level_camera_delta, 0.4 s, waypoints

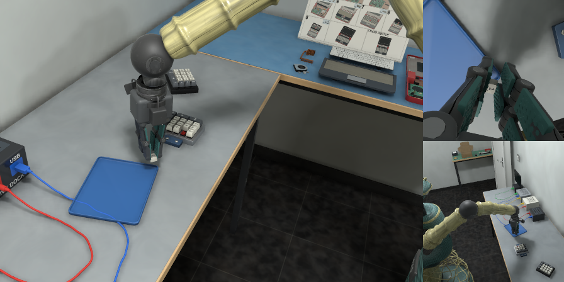R -82 608 776, 0 100 0, 89 0 46, 14. Camera 670, 6 60 80, 100 -10 0

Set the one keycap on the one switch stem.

R520489532500423500496
